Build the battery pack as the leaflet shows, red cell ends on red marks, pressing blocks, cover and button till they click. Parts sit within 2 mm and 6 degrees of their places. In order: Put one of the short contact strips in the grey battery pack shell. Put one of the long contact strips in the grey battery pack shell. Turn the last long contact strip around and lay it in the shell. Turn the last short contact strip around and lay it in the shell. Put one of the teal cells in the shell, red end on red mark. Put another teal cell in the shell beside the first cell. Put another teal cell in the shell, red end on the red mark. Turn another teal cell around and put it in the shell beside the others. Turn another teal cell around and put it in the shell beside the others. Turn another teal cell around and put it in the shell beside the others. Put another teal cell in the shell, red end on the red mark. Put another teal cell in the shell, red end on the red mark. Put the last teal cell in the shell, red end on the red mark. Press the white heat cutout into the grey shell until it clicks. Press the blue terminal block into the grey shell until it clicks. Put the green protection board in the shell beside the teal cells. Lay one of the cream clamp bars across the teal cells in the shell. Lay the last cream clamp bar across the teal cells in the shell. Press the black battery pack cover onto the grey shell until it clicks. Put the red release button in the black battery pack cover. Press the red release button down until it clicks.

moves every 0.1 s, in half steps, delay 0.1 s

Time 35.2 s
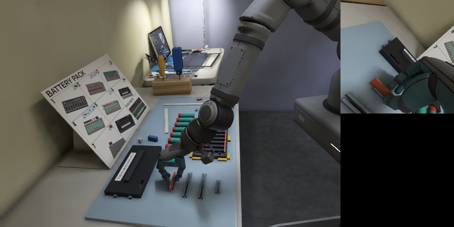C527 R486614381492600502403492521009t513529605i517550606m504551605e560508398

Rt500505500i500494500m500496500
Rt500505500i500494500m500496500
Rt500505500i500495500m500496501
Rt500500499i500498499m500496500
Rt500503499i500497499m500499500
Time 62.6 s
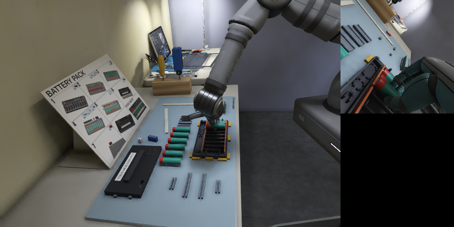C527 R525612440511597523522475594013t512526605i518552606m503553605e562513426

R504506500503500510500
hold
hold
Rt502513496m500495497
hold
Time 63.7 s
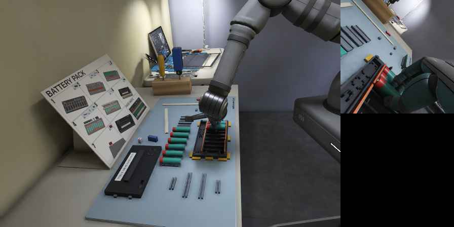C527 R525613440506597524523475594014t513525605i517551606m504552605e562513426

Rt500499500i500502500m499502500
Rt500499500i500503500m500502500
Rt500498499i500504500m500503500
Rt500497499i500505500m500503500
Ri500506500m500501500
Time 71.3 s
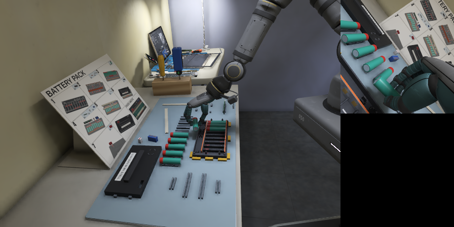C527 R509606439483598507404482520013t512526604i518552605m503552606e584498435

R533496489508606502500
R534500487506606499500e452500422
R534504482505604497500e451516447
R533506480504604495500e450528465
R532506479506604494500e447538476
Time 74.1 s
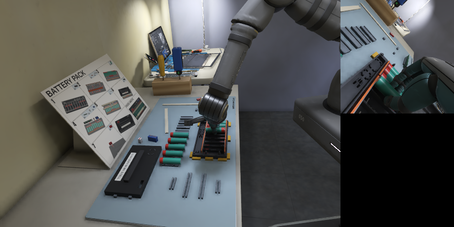C527 R524612434506597524519475595013t512526604i518552605m503552605e561510415

R500500500
hold
hold
Rt500507498i500495498m500498499
Rt500501500i500499500m500499500
Rt500499500i500501500m500501500
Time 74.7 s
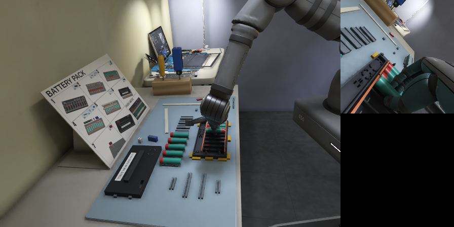C527 R524612434505597524520475595014t512525604i518552605m503552606e561510415

Rt500499500i500502500m500502500
Rt500498500i500503500m500503500
Rt500497500i500504500m500504500
Ri500504500
R501500502i500504500m500503500
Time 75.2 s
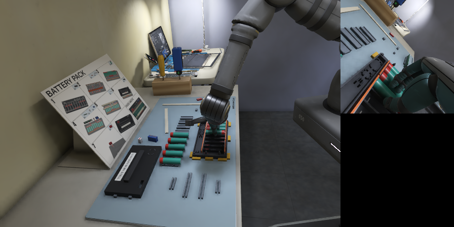C527 R524612434505597524520475595020t512522605i518555605m503555606e561510415

hold
Ri500503501m500502500
Ri500503501m500502500
Rm500502500
Ri500504500
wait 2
Ri500504501
R499494503
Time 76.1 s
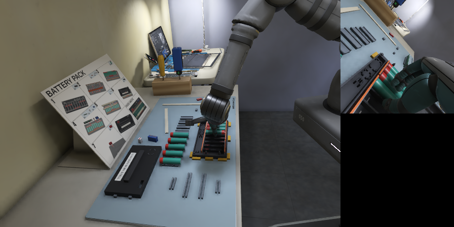C527 R524612434505597524520475595024t512521605i518557605m503558605e561509415

R499480503
R496470502500492500500m500500501
R491468500500476500500i500498500m500499500
R485474501498452501500
R477480503497426499500i500497500
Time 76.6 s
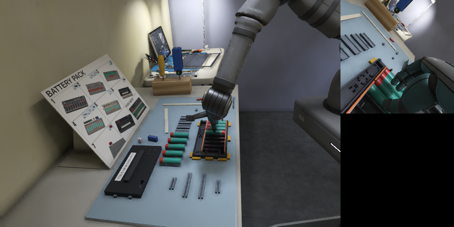C527 R522607435502597525508475597025t512521605i518559606m503558605e564505415

R472486503496408500500m500499500
R468492503496400500500
R467496502496398500500e546464519
R468498503496396497500e543474529
R468498503496396497500e540482542
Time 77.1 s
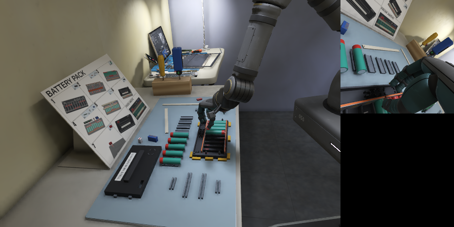C527 R515605435487598517441478578023t512521605i518557606m503557605e574496417

R468500503496396497500e538490555
R468500503496396497500e539504574
R470502503497396495500e544518599
R470502503497396495500
R468502503497400495500
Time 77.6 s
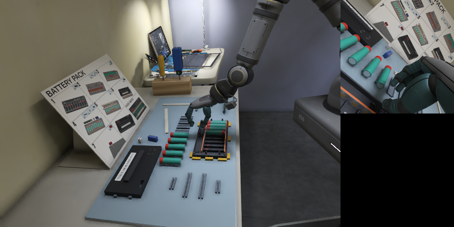C527 R508606434483599502402483514023t512521605i518557606m503557605e582497433

R467500506498404496500
R465494514502410499500e599676674
R462488522504414503500e578696635
R463488520501412502500e529688580
R463494511498404501500
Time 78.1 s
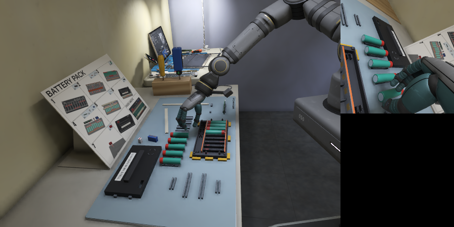C527 R501606435488599494416487448023t512521605i518557606m503557605e597530464

R464500505499400498500
R465504503501398497500
R470508498503410496500
R474512498504428498500
R483512498502454499500
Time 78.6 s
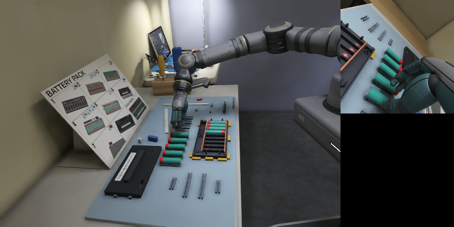C527 R494607436496599488469487406023t512521605i518557606m503557605e577549457

hold
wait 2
R498498501
hold
hold
R500518500
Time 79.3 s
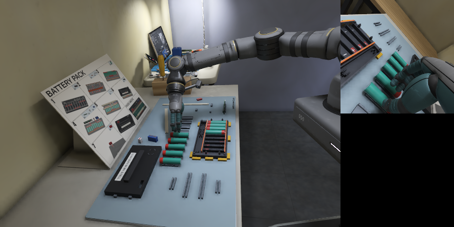C527 R493608436498599488478488403023t512521605i518557606m503557605e572550454

R503534501
R503540501
R503532501t501503500i500495500m500497500
R500518500t501505500i500493500m500495500
R500508500t500505500i500493500m500495500
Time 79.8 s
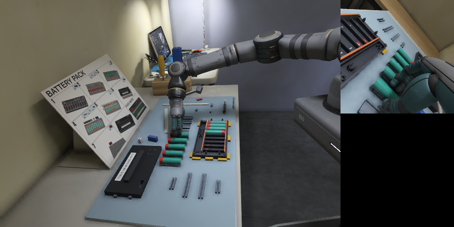C527 R493614436498599488478488403021t512522605i518555606m503556605e572553453

Rt500505500i500498499m500495500
Rt500503500m500500499
Rt501505498i500494498m500498499
Rt501509497i500490498m500497499
Rt501512496i499488497m500495498
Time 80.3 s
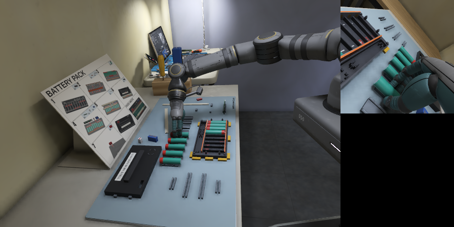C527 R493614436498599488478488403015t513526605i518553606m503553605e572553453

hold
hold
hold
R500486500
R500472500500502500500
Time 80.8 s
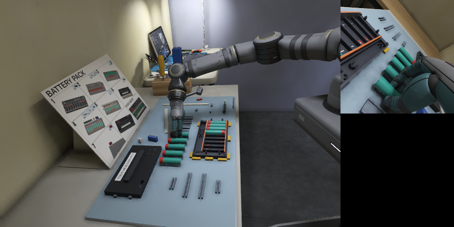C527 R493614436498599488478488403013t513526604i517552606m503552605e572553453

R502462499500516500500
R506462499500536500500e556476541
R515468499499564503500
R525474496498584505500
R534482491499598507500
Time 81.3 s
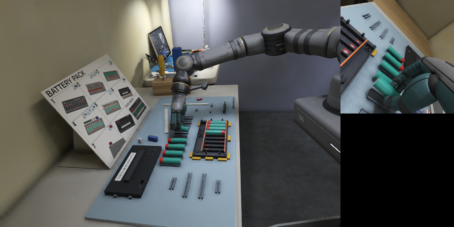C527 R495607436493599490449488415013t512526604i517551606m503552605e585546462

R536488487497602506500
R535496486497596506500
R535502484498586505500
R534504482497582504500
R531500486500586504500e407322321
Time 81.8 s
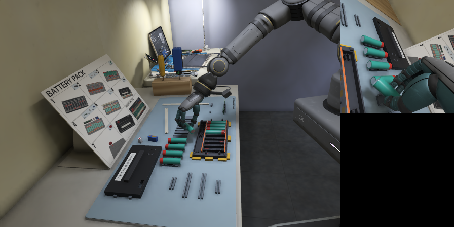C527 R503607433486599498406486468013t512526604i517551606m503552605e592514455

R528490492502592508500
R525486500506600508500
R527488499508604507500
R531494495508606502500
R534498491509606500500e464494399
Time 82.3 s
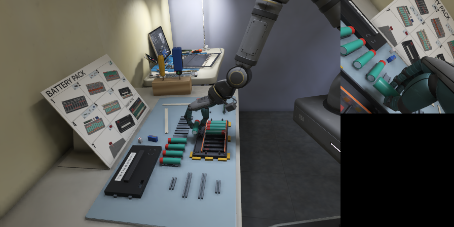C527 R509605432483598511410480538013t512526604i517551606m503552605e577494419

R535500488508604498500e465508426
R535504486507604496500e462522450
R534506484504604495500
R534508482504604495500
R534510482503604494500
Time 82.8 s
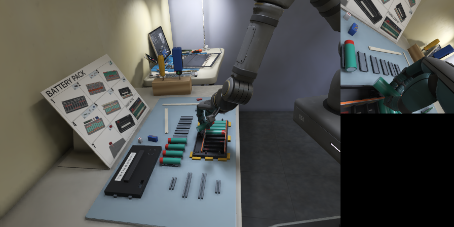C527 R517605431498597524463477590013t512526604i517551606m503552605e570498408

R529512482502600495500
R524520485502584495500t502513496m500497499
R514522488500562496500
R507518492500534496500
R503510496499514498500
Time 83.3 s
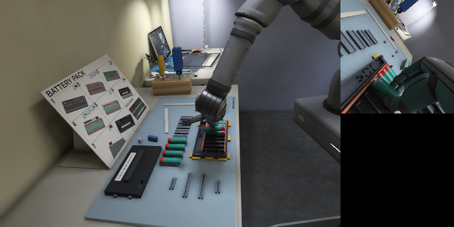C527 R522608429514596523517475595013t512526604i517551606m503552605e561508407

hold
hold
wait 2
R498504501500502504500
R497508504501504506500
R496508505
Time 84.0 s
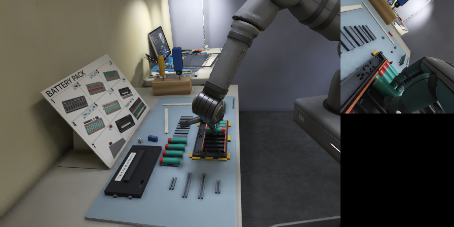C527 R522609429513596523520475595013t512526604i517551606m503552605e560509407

R493506504502500504500
R496506500500500504500
R500508500502500508500
R504510500502500512500
R504510500503500514500
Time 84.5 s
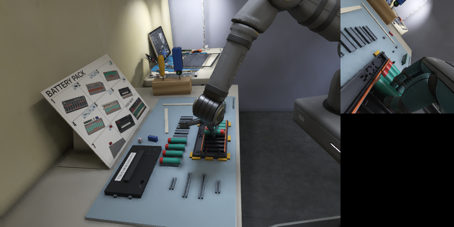C527 R522611429509597524521475594013t512526604i517551606m503552605e560509407

R504508500502500512500
R504508500502500508500
hold
hold
hold
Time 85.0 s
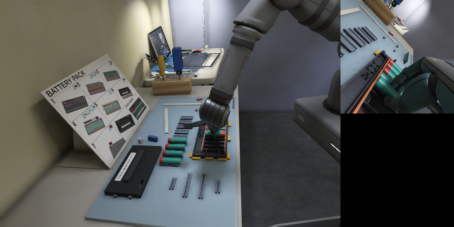C527 R522612429503597525523475594013t512526604i517551606m503552605e560509406

Rt502512496i500491497m500498499
Rt501505499i500496499m500499500
Rt500499500i500501500m500501500
Rt500499500
Rt500499500i500502500m500502500
Rt500498500i500503500m500503500
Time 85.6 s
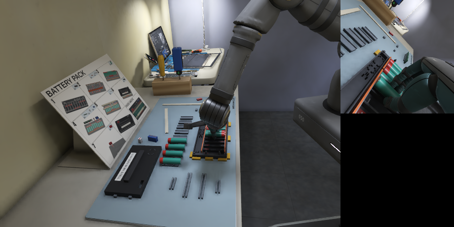C527 R522612429503597525523475594016t512524604i518552606m503553605e560509406

Rt500497500i500506500m500503500
Ri500507500
Ri500507500
Ri500506500
Ri500506500
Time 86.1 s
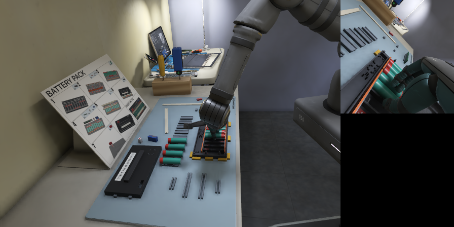C527 R522612429503597525523475594022t512521604i517557605m503556605e560509406

hold
hold
hold
Ri500499501
Ri500498501
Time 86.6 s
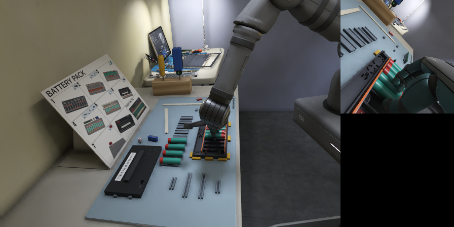C527 R522612429503597525523475594025t512521604i518562605m503556605e560509406

Ri500497500
R500490500i500496500
R500478500
R496468500498488501500
R488468499498470501500
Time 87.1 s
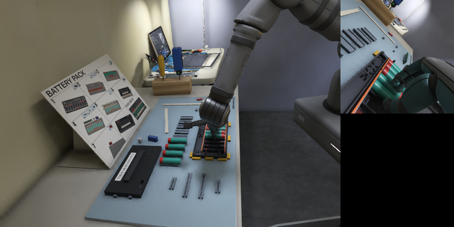C527 R522610429503597525523475594023t512521604i517558606m503556605e561507406

R479474500497442499500i500499499
R473482501497420499500
R470488503497404499500
R467492502497398499500
R468496499496396497500
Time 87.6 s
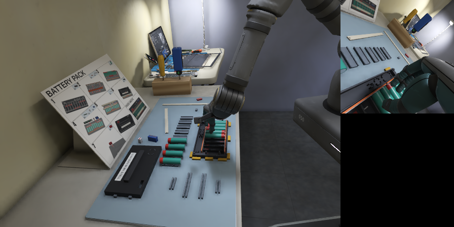C527 R517606429491597522474477594023t512521604i517557605m503556605e570498406

R468498499496396497500e536474533
R468500499495394496500e530482548
R466500500495394496500e526492566
R466500500497394495500e525502582
R468502499498396496500
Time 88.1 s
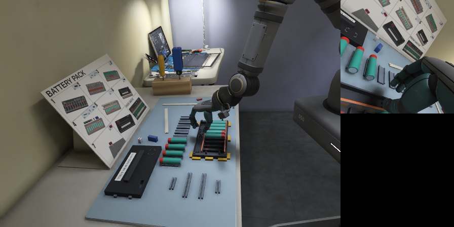C527 R509605428482598508414481548023t512521604i517557605m503556605e576494416

R469502501498400496500
R470502500498404496500
R473502501498412496500
R474498507501426497500
R470490516502440504500e598682681
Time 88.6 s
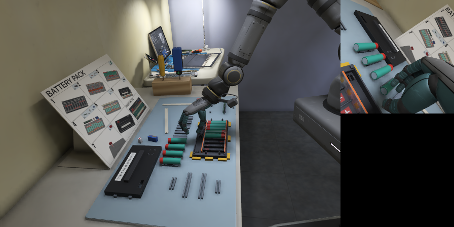C527 R504607425487599495403486478023t512521604i517557605m503556605e586508448

R469484523503450505500e580686630
R469486514499442503500e539674574
R469494505500424500500
R464498501501408497500
R465504498502398499500
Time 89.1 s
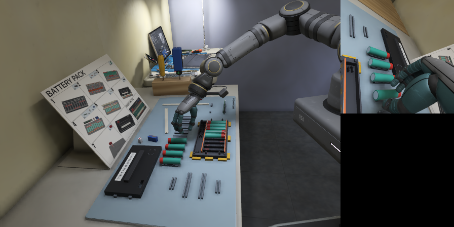C527 R497605428490599491425486436023t512521604i517557605m503556605e592544465

R468506495502402499500
R472512494502418499500
R478512498502442499500
R488510499
R496504500503488501500
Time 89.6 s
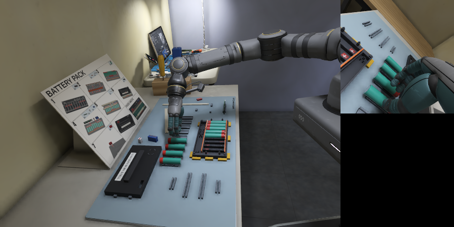C527 R491607427498599487476487404023t512521604i517557605m503556605e572553454

hold
hold
hold
R501518502
R503534501500498500500
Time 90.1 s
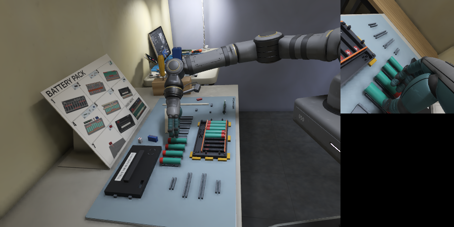C527 R491608427497599488478488403023t512521604i517557605m503556605e572553453

R503540501
R500530500t501503500i500498500m500498500
R500518500t501505500i500496500m500496500
R500508500m500495500
Rt500504500i500496500m500495500
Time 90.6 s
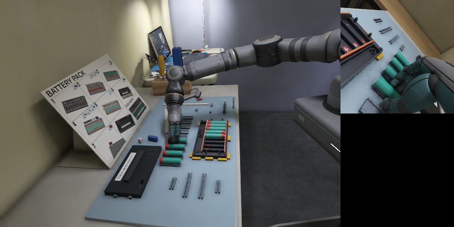C527 R491614427498599488479488403018t513524604i517555605m503554605e571556452

Rt500501500i500499500m501500500
Rt500504499i500498499m501499499
Rt501509497i500495498m501497498
Rt501511496i500493498m500495498
Ri500493498
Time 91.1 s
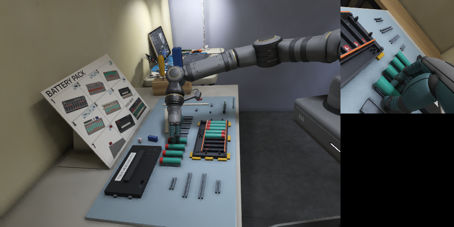C527 R491614427498599488479488403014t513527604i518554605m504554605e571556452

Ri500492498m500495498
hold
hold
R500484500i499493498
R500470500500504500500
R502460499500518500500e528488523
